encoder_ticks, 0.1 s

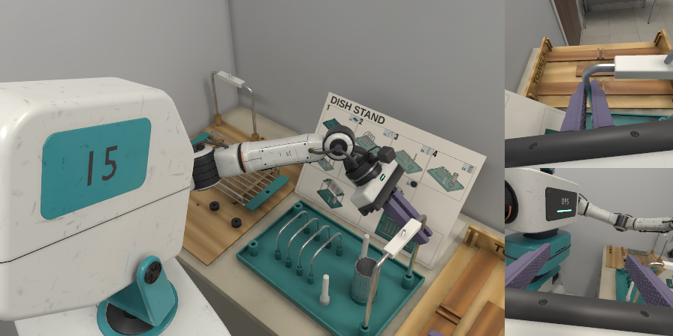R joints 28 54 -3 92 -31 106 -63, 340 -246 326, -34 94 -7, 94 34 -2, 128. L joints 74 22 -63 70 -87 59 -32, 636 -31 201, 27 -72 -64, -94 -34 0, 9. Torso joints 372. Base. Camera 29 -368 990, 39 62 -68, 81 -58 -7
2362,2661,2009,3095,1695,3254,1333,128,2888,2293,1331,2840,1059,2719,1682,9,372,0,0,2048

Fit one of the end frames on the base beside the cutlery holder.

2362,2661,2009,3095,1696,3254,1333,128,2886,2292,1331,2837,1061,2719,1679,0,372,0,0,2048
